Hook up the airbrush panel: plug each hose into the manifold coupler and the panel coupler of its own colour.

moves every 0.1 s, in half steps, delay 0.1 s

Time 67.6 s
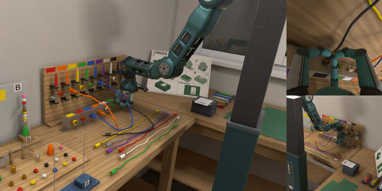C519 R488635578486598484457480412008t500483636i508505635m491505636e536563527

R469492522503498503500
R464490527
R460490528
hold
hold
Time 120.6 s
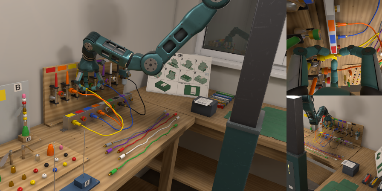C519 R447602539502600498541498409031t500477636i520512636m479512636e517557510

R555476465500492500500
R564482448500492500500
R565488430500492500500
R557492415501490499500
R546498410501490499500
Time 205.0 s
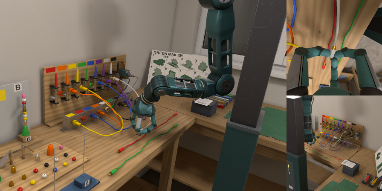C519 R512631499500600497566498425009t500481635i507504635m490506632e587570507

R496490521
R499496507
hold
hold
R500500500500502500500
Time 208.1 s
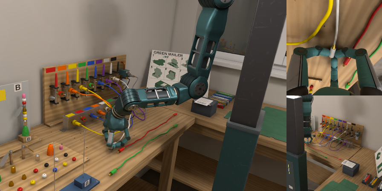C519 R486642484500600500572500431012t500479635i508505636m489506633e558572498

Rt500495501i511506501m493504503
Rt500498501m494504503
Rt500502501
hold
Rm499501501
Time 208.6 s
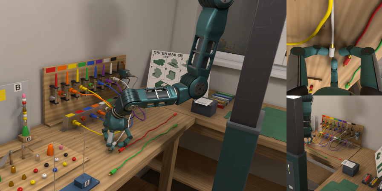C519 R486642484500600500572500431030t500475636i519511637m481511635e558572498

hold
hold
hold
R500496500
R500492500499496501500
R501486501497486503500
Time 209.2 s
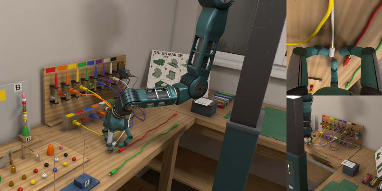C519 R486642484500600500572500431030t500476636i520512637m480511636e558572498

R503484503494476503500
R506484506494470503500
R507486510494468506500
R510490513494470506500
R510492513494474503500
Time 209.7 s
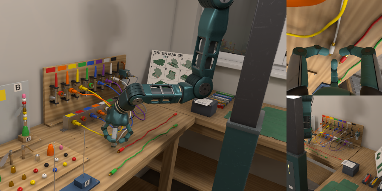C519 R487638485498600496585500448030t500476636i520512637m480511636e565573501

R506496509
R501498501499496501500
R500500500
hold
R500504503500496500500
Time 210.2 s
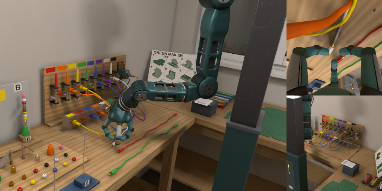C519 R488637487497600493591500459030t500476636i520512637m480511636e569573502

R499510510500482500500
R497516514500472500500
R499520510500482500500
R500520503
R499514499
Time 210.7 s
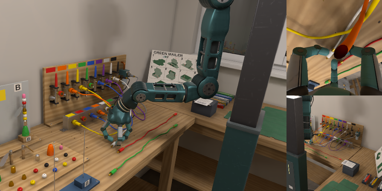C519 R488640489498600493596500472030t500476636i520512637m480511636e570573502

R499506499
R500502500
hold
hold
Rt500504500i496498500m503498500
Rt500505500i495497500m504498500
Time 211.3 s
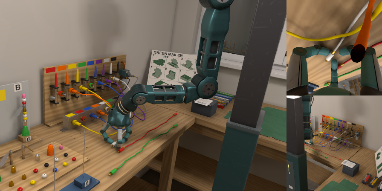C519 R488642489498600493596500472030t500476636i520512637m480511636e569573501

Rt500505500m504498500
Rt500504500i495497500m504498500
Rt500503500i495497500m504498500
Rt500504500i495497500m504498500
Rt500499500i495497500m504498500
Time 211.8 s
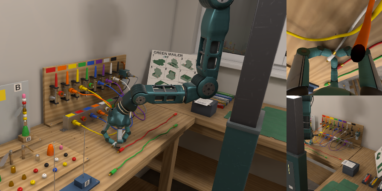C519 R488642489498600493596500472016t500483637i513507637m486508637e569573501

Rt500500499i498499499m502499499
Rt500506497i493496495m507496495
Rt500510494i489494490m511494491
Rt500511493i488493490m512493490
R500502500m512493491
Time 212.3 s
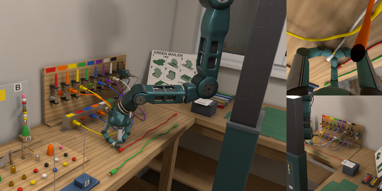C519 R488642489498600493596500471010t500483636i508505635m489506636e569573501

Rt500511494m511494491
R500504500
hold
R500494500
R503482500
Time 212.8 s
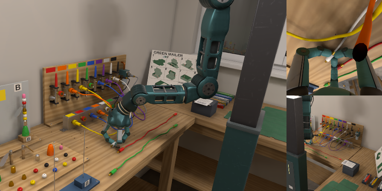C519 R488642489498600493596500471008t500483636i507504635m490506635e569573501

R508474500
R521468502500506500500
R535462510499528499500
R547460524496550499500
R553464543496560499500
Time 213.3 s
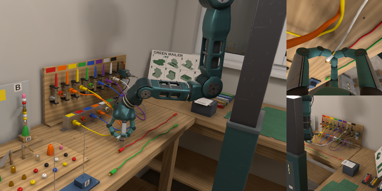C519 R493634491497600492591499458008t500483636i507504635m490506635e574572503

R555472558497560497500
R546480570496558496500
R536488577494556497500
R522494582494552497500
R505496585497546497500
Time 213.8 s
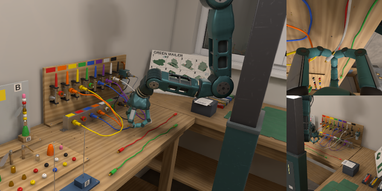C519 R506628508493599489556495417008t500483636i507504635m490506635e585570502

R480498582497542497500
R459502575497542497500
R440504565496542496500
R432504559494540497500
R432504556496540499500
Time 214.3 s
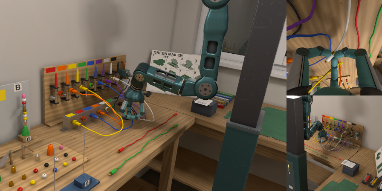C519 R497628528491599487519489402008t500483636i507504635m490506635e571573499

R437504559496542499500
R449508568494540497500
R457512570494540497500
R467518561494538497500
R476518549494536497500
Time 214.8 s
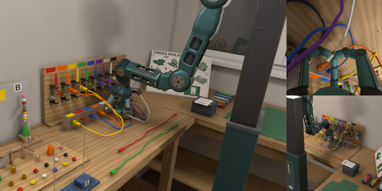C519 R482631545488598485481483403008t500483636i507504635m490506635e547571508

R484516532494536497500
R490512518496532499500
R494506508497518500500
R499504504499506499500
hold
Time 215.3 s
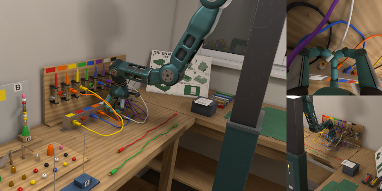C519 R478634551486598485457480412008t500483636i507504635m490506635e537567515

hold
hold
R493500504497500497500
R487500507496500496500
R484500510
R483500511
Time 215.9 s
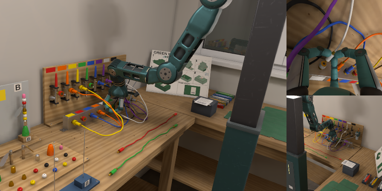C519 R477635552488598484457480412008t500483636i507504635m490506635e534566516

R483500511499498499500
R483498511
R487496510
hold
R489498508
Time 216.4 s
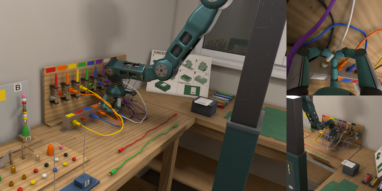C519 R475635554489598483457479412008t500483636i508504635m491505635e530564519

hold
hold
R483496511
R479494515t500517489i484491484m516491484
R476492518501498501500t500522484i478487475m522487475
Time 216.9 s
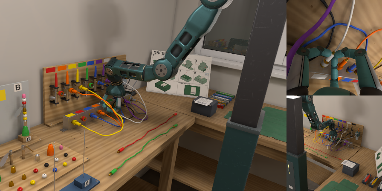C519 R474635554489598482457479412008t500483636i508504635m491505635e530563519

R470492521t500523484
R464490524501498501500i478487475m523487475
R462490527
hold
Rt500523483i477487474m522487473
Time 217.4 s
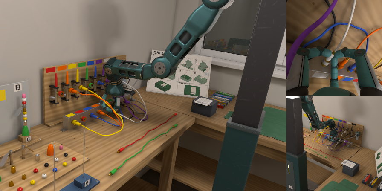C519 R473635555489598482458479412006t500483636i507504635m492505636e528562520

R467492521500500500500
hold
hold
R479494515
R489496508500504497500
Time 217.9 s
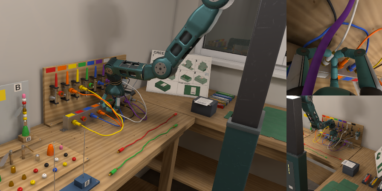C519 R473635555488598482459479411006t500483636i507504635m492504636e529562520

R493498504
R499500501
R503500500
R504500499
hold
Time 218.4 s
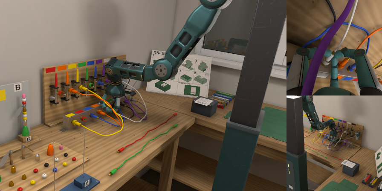C519 R473635555487598483458479412006t500483636i507504635m492505636e531564519

hold
Rt500513492i487493488m513492487
Rt500501500i499500500m501500500
Rt500499500i501500500m499500500
R501498499t500499500i502501500m499501500
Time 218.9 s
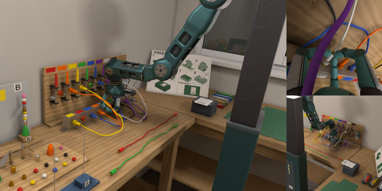C519 R473635555487598483457479412007t500482636i506504636m492505637e530563519

R501496499t500498499i502501499m498501499
R501492499t500498499i503502499m498501499
R507480496500500500500t500492500i511507500m489506499
R513468490500498500500i512507501
R524462473503484500500t500497500
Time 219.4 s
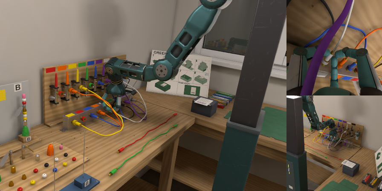C519 R474633554488598483457479412017t500477636i511506635m487507636e532564518

R538464454507468501500t500502500m497502501
R554478432508460503500t500503500
R564492417507460504500
R574502416507458504500t500501500
R581504417507456504500
